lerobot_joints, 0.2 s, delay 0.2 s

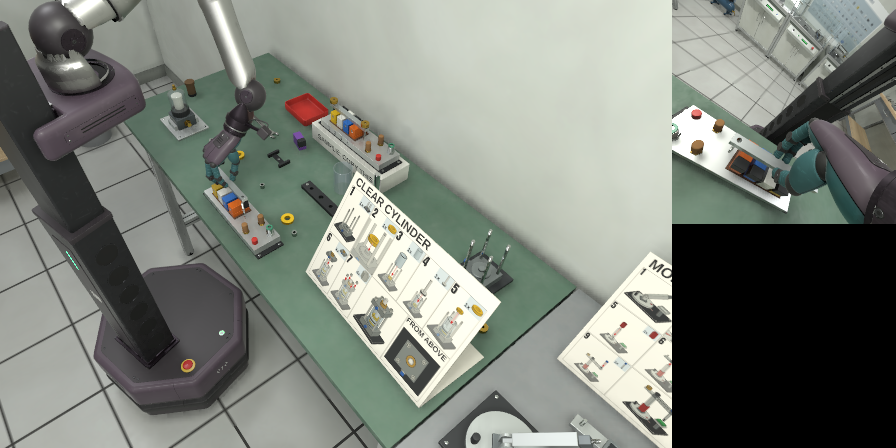R joints 7 75 -37 109 -144 -47 -52, 218 -220 110, 0 0 -100, -97 26 0, 11, tips 15 31 124, 24 56 126, 6 57 125, -10 42 57, -22 41 51. Torso joints 899. Base. Camera -353 -1029 1009, 52 40 -75, 61 -79 0
{"j1.pos": 7.5, "j2.pos": 75.4, "j3.pos": -36.6, "j4.pos": 108.5, "j5.pos": -143.8, "j6.pos": -47.4, "j7.pos": -51.7, "grip.pos": 11, "thumb_x.pos": 15.0, "thumb_y.pos": 30.7, "thumb_z.pos": 124.4, "index_x.pos": 24.2, "index_y.pos": 56.1, "index_z.pos": 125.8, "middle_x.pos": 5.9, "middle_y.pos": 56.7, "middle_z.pos": 125.3, "ring_x.pos": -9.8, "ring_y.pos": 42.5, "ring_z.pos": 56.6, "little_x.pos": -21.8, "little_y.pos": 41.0, "little_z.pos": 51.2, "t1.pos": 899.3, "forward.pos": 0.0, "left.pos": 0.0, "turn_left.pos": 0.0}

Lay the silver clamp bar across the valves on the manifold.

{"j1.pos": 6.7, "j2.pos": 76.7, "j3.pos": -36.7, "j4.pos": 108.2, "j5.pos": -143.7, "j6.pos": -47.7, "j7.pos": -50.2, "grip.pos": 0, "thumb_x.pos": 16.6, "thumb_y.pos": 48.9, "thumb_z.pos": 118.8, "index_x.pos": 21.8, "index_y.pos": 47.0, "index_z.pos": 122.1, "middle_x.pos": 5.6, "middle_y.pos": 48.7, "middle_z.pos": 121.4, "ring_x.pos": -9.9, "ring_y.pos": 42.2, "ring_z.pos": 56.5, "little_x.pos": -21.2, "little_y.pos": 40.2, "little_z.pos": 52.0, "t1.pos": 899.3, "forward.pos": -0.1, "left.pos": -0.1, "turn_left.pos": 0.0}
